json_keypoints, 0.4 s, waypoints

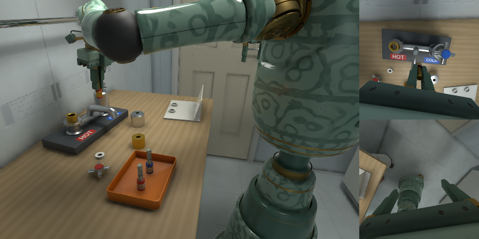R 414 -232 203, 0 0 -100, 0 -100 0, 110. L 454 506 173, 12 6 -99, 48 -88 0, 11. Base. Camera -266 698 409, 72 -53 -45, -58 -81 3
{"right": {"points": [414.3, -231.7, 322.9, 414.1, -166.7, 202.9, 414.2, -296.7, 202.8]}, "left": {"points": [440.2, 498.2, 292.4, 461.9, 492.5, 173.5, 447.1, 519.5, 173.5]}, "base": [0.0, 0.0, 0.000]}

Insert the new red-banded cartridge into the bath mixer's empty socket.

{"right": {"points": [413.5, -231.9, 322.8, 413.3, -166.9, 202.8, 413.4, -296.9, 202.8]}, "left": {"points": [429.7, 578.9, 283.7, 448.5, 579.0, 164.8, 438.3, 596.2, 164.8]}, "base": [0.1, -0.2, 0.000]}
